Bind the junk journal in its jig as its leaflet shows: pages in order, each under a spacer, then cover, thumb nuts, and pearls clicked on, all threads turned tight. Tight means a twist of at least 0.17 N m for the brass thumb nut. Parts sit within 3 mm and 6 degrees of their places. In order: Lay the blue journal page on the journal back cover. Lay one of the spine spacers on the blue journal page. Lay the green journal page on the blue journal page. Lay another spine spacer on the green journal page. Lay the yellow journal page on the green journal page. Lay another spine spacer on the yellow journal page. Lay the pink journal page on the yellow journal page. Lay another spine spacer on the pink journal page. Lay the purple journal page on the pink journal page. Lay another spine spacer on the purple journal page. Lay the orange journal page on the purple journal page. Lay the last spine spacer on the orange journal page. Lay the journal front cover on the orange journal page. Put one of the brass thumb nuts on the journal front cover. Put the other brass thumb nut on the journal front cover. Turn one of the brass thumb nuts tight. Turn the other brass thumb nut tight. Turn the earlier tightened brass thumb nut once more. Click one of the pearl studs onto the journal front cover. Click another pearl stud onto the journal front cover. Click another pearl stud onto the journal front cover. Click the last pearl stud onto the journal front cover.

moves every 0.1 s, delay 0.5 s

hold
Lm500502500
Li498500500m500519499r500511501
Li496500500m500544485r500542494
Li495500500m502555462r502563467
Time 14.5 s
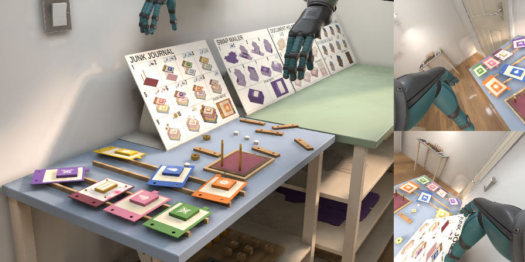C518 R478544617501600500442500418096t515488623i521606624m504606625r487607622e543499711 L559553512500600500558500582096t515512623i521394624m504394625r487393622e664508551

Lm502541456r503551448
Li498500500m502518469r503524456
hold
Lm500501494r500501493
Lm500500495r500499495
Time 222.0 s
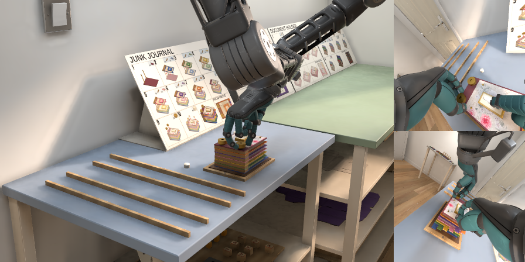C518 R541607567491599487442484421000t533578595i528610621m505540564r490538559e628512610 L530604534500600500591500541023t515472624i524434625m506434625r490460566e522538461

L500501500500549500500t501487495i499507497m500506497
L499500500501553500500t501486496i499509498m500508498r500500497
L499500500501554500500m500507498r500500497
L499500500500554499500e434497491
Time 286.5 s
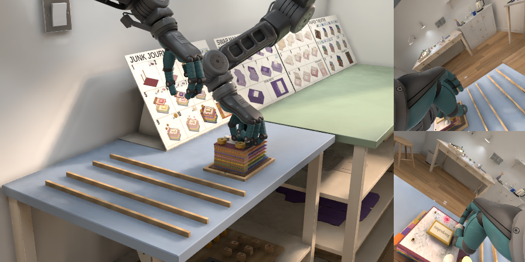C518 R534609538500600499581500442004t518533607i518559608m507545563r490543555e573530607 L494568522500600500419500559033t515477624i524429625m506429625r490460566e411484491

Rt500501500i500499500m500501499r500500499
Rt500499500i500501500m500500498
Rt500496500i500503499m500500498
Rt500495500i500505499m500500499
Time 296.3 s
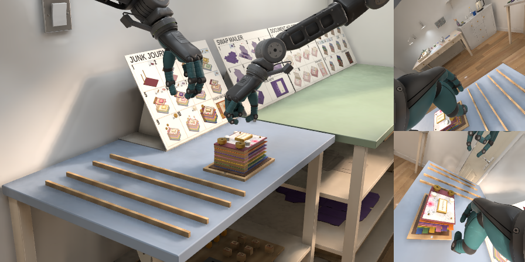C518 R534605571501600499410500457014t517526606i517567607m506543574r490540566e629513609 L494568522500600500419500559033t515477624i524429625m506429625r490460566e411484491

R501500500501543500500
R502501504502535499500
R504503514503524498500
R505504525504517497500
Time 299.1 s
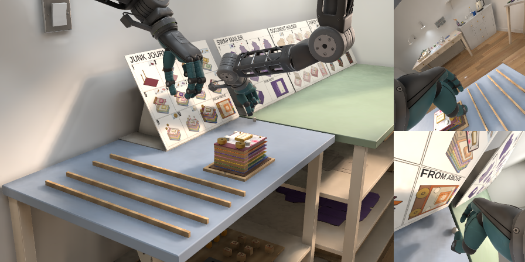C518 R552622648542590490521501598014t517526606i517567607m506543574r490540566e593546573 L494568522500600500419499559033t515477624i524429625m506429625r490460566e410484491

R502505499500490499500
R501503500500493500500
R501502499
R501504499
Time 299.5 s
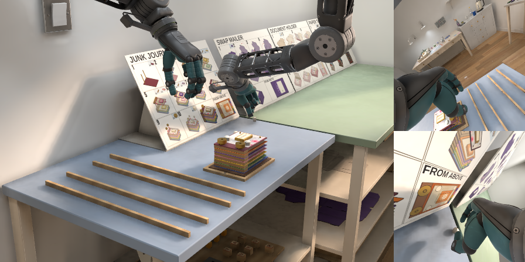C518 R553622649543590492517501599014t517526606i517567607m506543574r490540566e593546573 L494568522500600500419499559033t515477624i524429625m506429625r490460566e410484491

R503507500
R504508500
R504507500
R502505500
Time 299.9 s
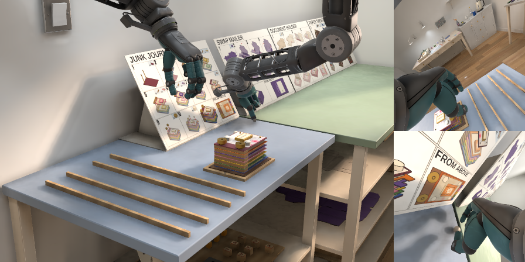C518 R554624648544590497506500600014t517526606i517567607m506543574r490540566e597546572 L494568522500600500419500559033t515477624i524429625m506429625r490460566e410484491

R502503500
hold
hold
hold
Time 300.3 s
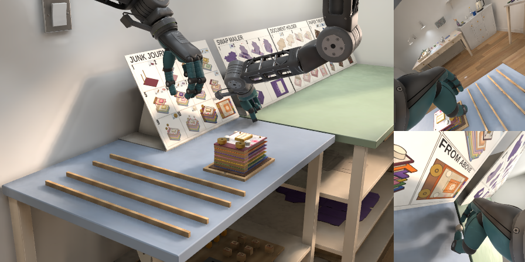C518 R555627648544590497506500600014t517526606i517567607m506543574r490540566e598546572 L494568522500600500419500559033t515477624i524429625m506429625r490460566e410484491

Rt500505500i500495500
hold
hold
Ri500495500
Rt500501500
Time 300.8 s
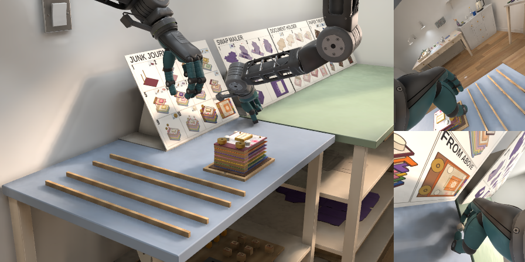C518 R555628648544590497506500600014t517526606i517567607m506543574r490540566e598546572 L494568522500600500419499559033t515477624i524429625m506429625r490460566e410484491

Rt500502500i500495500
Ri500499500
Rt500501499i500498499r500500499
Rt501502498i501497498m500500497r500500497
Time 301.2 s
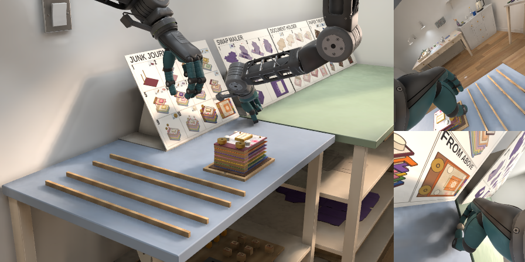C518 R555628648544590497506500600007t517531607i518563608m506543574r490540566e598546572 L494568522500600500419499559033t515477624i524429625m506429625r490460566e410484491

R498497500
R497493500500500501500t501503499i501496499m500500497r500500497
R496492498500500505500t500501500i500497500m500500497r500500497
R498494495500500509500i500497499m500500497
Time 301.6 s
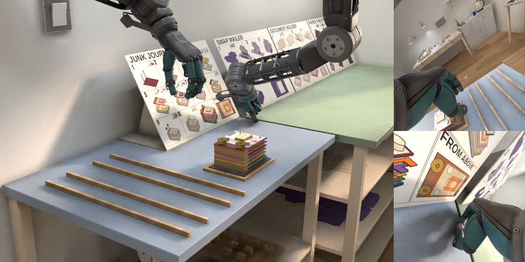C518 R555627648544590497506500600005t517532607i518560608m506543574r490540566e598546572 L494568522500600500419499559033t515477624i524429625m506429625r490460566e410484491

R500497492500500513500r500501498
R502498491501501516500
R503499491501501518500
R502500490501500519500
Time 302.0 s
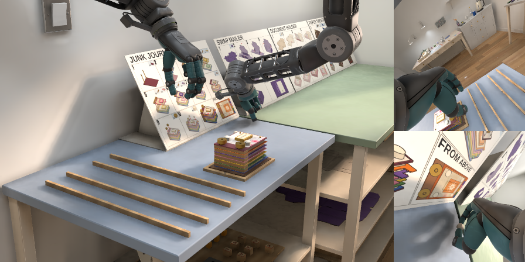C518 R554626648543590497506500600004t518533606i519559608m506543571r490540563e598546572 L494568522500600500419499559033t515477624i524429625m506429625r490460566e410484491

R502501490501500519500
R502501489501500519500
R503501489501501519500
R502501489501501519500
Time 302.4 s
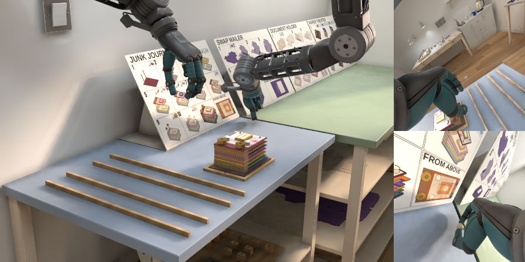C518 R554625645525597498507501600004t518532607i518559608m506543568r490541560e605545567 L494568522500600500419500559033t515477624i524429625m506429625r490460566e410484491

R502502489501500520500
R502502490501500520500e519491488
R503503490501500519500e516492489
R502503490501501518500e511493489
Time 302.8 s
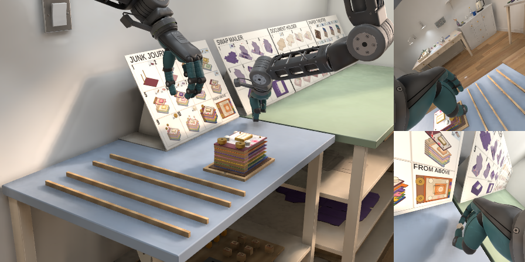C518 R553625641498600499507501600004t518532607i518559608m506543568r490541560e615543560 L494568522500600500419500559033t515477624i524429625m506429625r490460566e410484491

R500504491501501515500
R499505493501500512500
R498505496501500508500
R499505498500500504500
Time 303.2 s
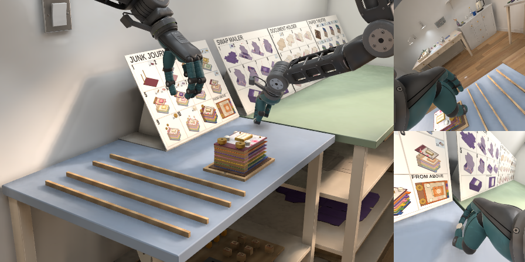C518 R553625637471596501507501600004t518532607i518559608m506543568r490541560e622540554 L494568522500600500419500559033t515477624i524429625m506429625r490460566e410484491

hold
hold
R500500500
hold
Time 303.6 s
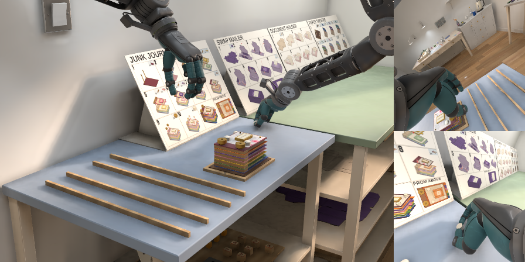C518 R553627634453588503508501600004t518532607i518559608m506543568r490541560e625538550 L494568522500600500419499559033t515477624i524429625m506429625r490460566e410484491

Rt499501499i500498499
Rt500501500i500499500
Rt500499500i500501500
Rt501496500i500503500
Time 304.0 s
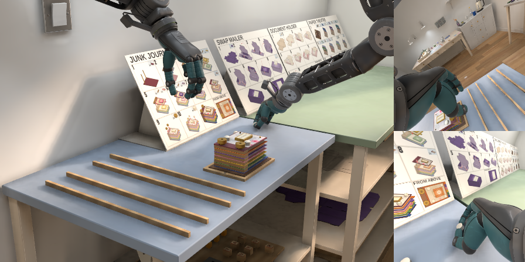C518 R552628633451587503508501600004t518532607i518559608m506543568r490541560e625538550 L494568522500600500419500559033t515477624i524429625m506429625r490460566e411484491

Rt500494500i499505499
Rt499494501i499507500m500500503r500499503
Rt499498500i499505500m500500504r500499504
Rm500500505r500499504
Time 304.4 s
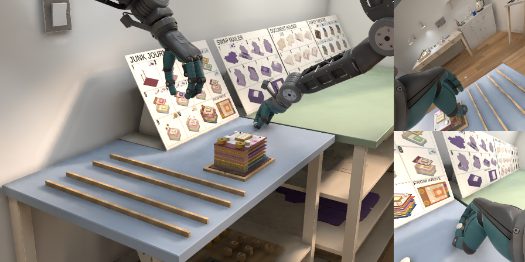C518 R552628633451587503508501600004t518532607i518560608m506543568r490541560e625538550 L494568522500600500419499559033t515477624i524429625m506429625r490460566e411484491

Rr500500503
R503497500500499500500m500500502
R505494500500498499500
R505493501500495497500
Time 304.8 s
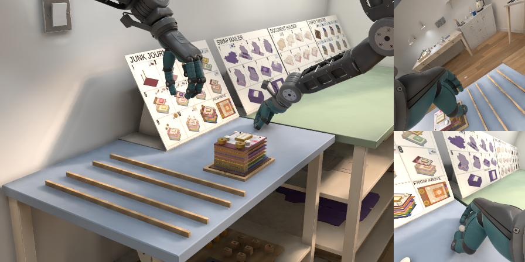C518 R552628633451587503508501600014t517526607i517566608m506543569r490540562e625538550 L494568522500600500419499559033t515477624i524429625m506429625r490460566e410484491

R502494501500491496500
R500495502500488494500
R500496501500485493500
R499497501501484492500
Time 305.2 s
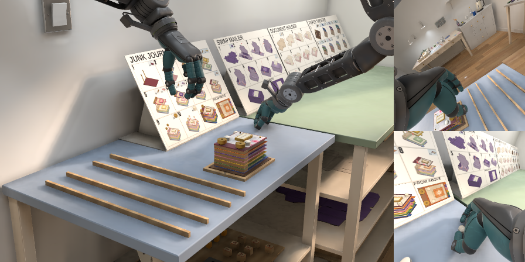C518 R553627633451587502507501600014t517527607i517568608m506543573r490540565e625538550 L494568522500600500419499559033t515477624i524429625m506429625r490460566e410484491

R500497501502483492500
R499497500502483492500
R499498501502483492500
R499498501502483492500
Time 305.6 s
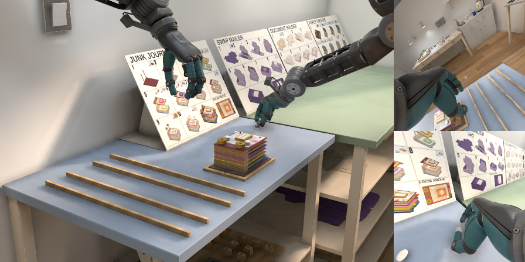C518 R554625634458591497494501600013t517527607i517568608m506543574r490540566e632534557 L494568522500600500419500559033t515477624i524429625m506429625r490460566e411484491

R499499500503483493500
R499498500504483493500
R499499499504484493500
R499498500504483493500
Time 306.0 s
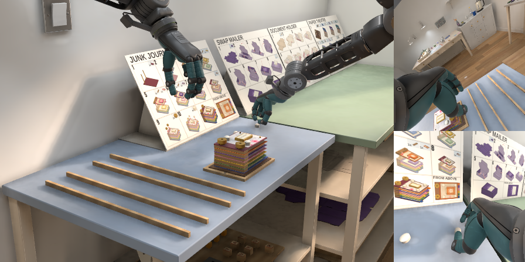C518 R554624633470595490471500596013t517527607i517568608m506543574r490540566e638528571 L494568522500600500419499559033t515477624i524429625m506429625r490460566e410484491

R499499499504483494500
R499498500505483494500
R499499499505484494500
R499499499505486495500
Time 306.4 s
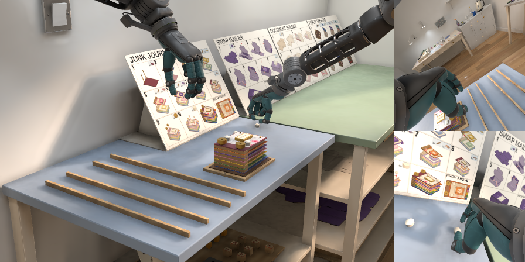C518 R554623634483598490449500586013t517527607i517568608m506543574r490540566e640522583 L494568522500600500419499559033t515477624i524429625m506429625r490460566e410484491

R500499500505488497500
R500499499503491498500
R500499500502494498500
hold
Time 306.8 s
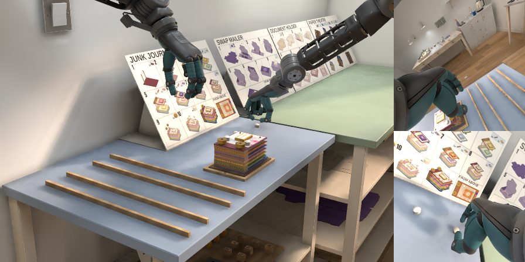C518 R554623634494600493430500571013t517527607i517568608m506543574r490540566e639517593 L494568522500600500419499559033t515477624i524429625m506429625r490460566e410484491

hold
hold
R500500500
R500501500
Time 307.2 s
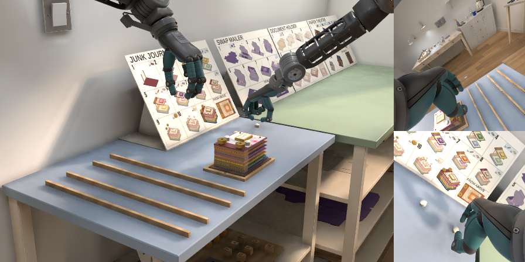C518 R554623634499600499420500560013t517527607i517568608m506543574r490540566e639515597 L494568522500600500419500559033t515477624i524429625m506429625r490460566e410484491

R500506499
R500510499
R500511499
R500509500
R500507500
R500504500
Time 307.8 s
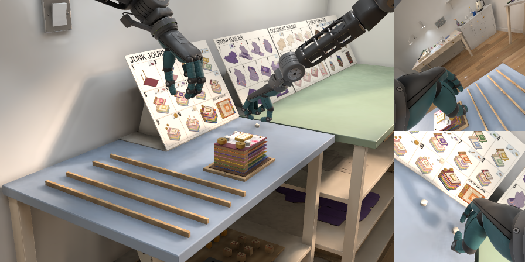C518 R554623634500600499419500559013t517527607i517568608m506543574r490540566e638514598 L494568522500600500419500559033t515477624i524429625m506429625r490460566e410484491

R500502500
hold
hold
hold
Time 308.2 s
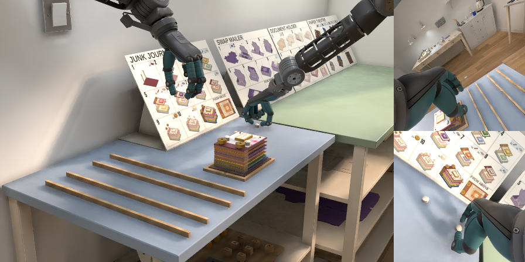C518 R554627633500600499419500559013t517527607i517568608m506543574r490540566e637517597 L494568522500600500419499559033t515477624i524429625m506429625r490460566e411484491

Rt501505500i501495500 L500506500
L500513500
Rt500504500i501495500 L500520500
Ri501495500 L500521500
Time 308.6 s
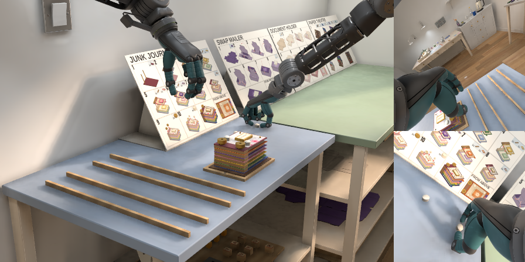C518 R554628633500600499419500559013t517527607i517568608m506543574r490540566e636518596 L494568522500600500419499559033t515477624i524429625m506429625r490460566e411484491

Ri500495500 L500517500
Rt500502500i500495500 L500511500
Rt500499499i500499499 L500506500
Rt501502498i501497498m500500499r500500499
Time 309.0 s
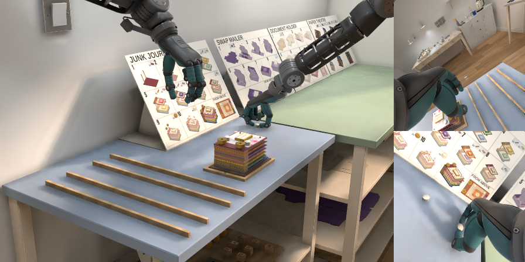C518 R554628633500600499419500559007t518531607i518563608m506543574r490540566e636518596 L494571522500600500419500559033t515477624i524429625m506429625r490460566e411486491

Rt501503497i501497497m500500497r500500497
hold
R500497500t500504499i501495498m500500497r500500497
R500492499m500500497r500500497
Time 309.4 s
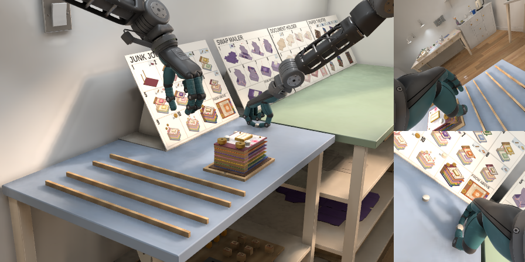C518 R554628633500600499419500559005t517531607i518559609m506543574r490540566e636518596 L494578522500600500419500559033t515477624i524429625m506429625r490460566e412489493

R499486495m500500497e507490505
R496481487500499500500i500495498m500500497r500500497e509488503
R492481474500497500500
R488484461500496500500m500500497r500501497
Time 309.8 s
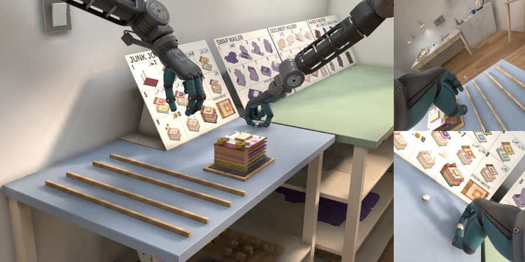C518 R554628633500600499419500559003t518533605i519559607m506543571r490540563e636518596 L494578522500600500419500559033t515477624i524429625m506429625r490460566e412489493

R486485453500495500500
R485484449500494500500
R484483448500494500500m500501498r500501499
R484483447499494501500
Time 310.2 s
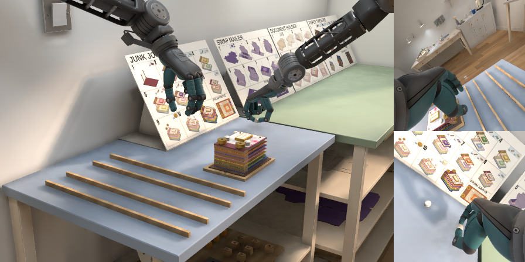C518 R553621630500600499418500558003t518533606i518559608m506543567r490540559e639514597 L494578522500600500419500559033t515477624i524429625m506429625r490460566e412490493

R484483447499494501500
R485483447500495500500m500501499r500501499
R484484447500495500500
R485484447500494500500e498512483
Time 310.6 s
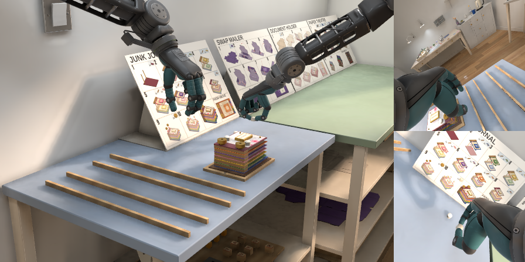C518 R547615611500600500414500552003t518533606i518559608m506543565r490541557e642514592 L494578522500600500419500559033t515477624i524429625m506429625r490460566e412489493

R485484449500494500500e496512484
R486487451500495500500
R487496459499496500500
R491506470499496500500
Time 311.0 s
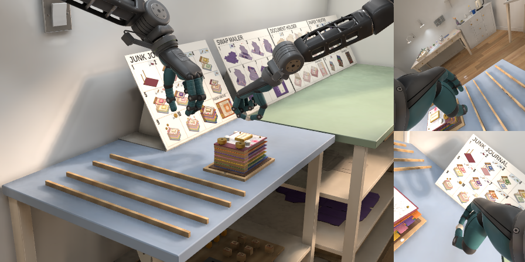C518 R541608589500600499411500545004t518533606i518559608m506545563r490543556e644517585 L494578522500600500419500559033t515477624i524429625m506429625r490460566e412489493

R495510484
R499509494
R500505499
hold
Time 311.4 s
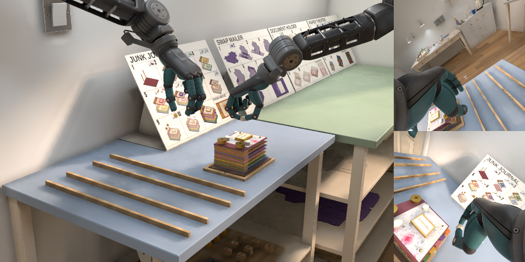C518 R534602569500600499408500538004t518533606i518559608m506545563r490543556e642522578 L494578522500600500419500559033t515477624i524429625m506429625r490460566e412489493

hold
hold
R500503501t499505497i501492496
R500506501t499507497i502491495
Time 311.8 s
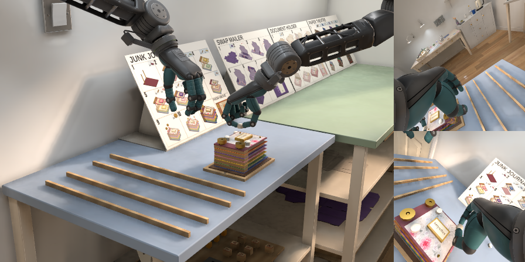C518 R533605563500600499406500535004t518533606i518559608m506545563r490543556e640526573 L494578522500600500419500559033t515477624i524429625m506429625r490460566e412490493

R500507501t500508497i502490495
R500506500
R500505500
R500505500
R500505500
R500505500
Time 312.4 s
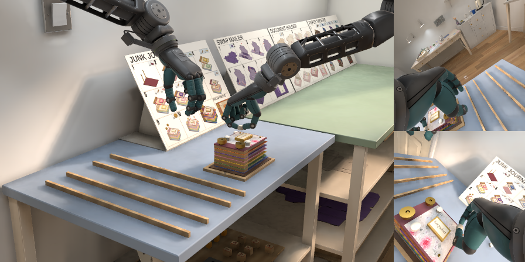C518 R533607563500600499406500535004t517533606i518559608m506545563r490543556e640526572 L494578522500600500419500559033t515477624i524429625m506429625r490460566e412490493

R500506500
R500506500
R501506500
hold
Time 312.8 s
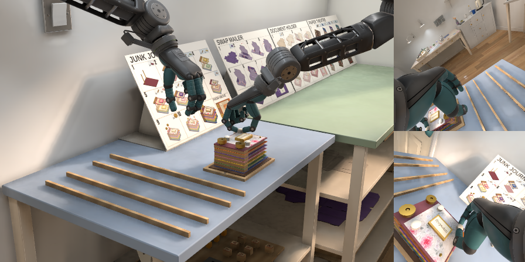C518 R532609563499600498406500535004t517533606i518559608m506545563r490543556e639527572 L494578522500600500419500559033t515477624i524429625m506429625r490460566e412489493

hold
R500502500t500507497i501491496
R500499500500500500500t500505498i501493497
R500498501t500504499i501494498
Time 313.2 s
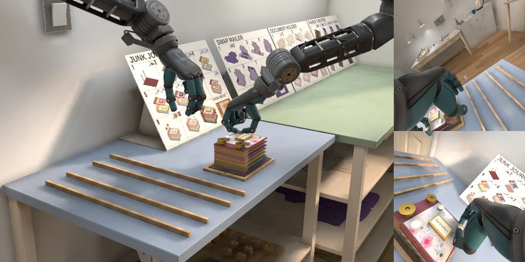C518 R532610563499600499406500535004t517533606i518559608m506545563r490543556e639527571 L494578522500600500419500559033t515477624i524429625m506429625r490460566e412489493

R500498501t500503499
Rt500502499i501495498m500500501r500500501
R500499501m500499502r500499502
Rt500502499i501496498m500499503r500499503
Rm500499503r500499503
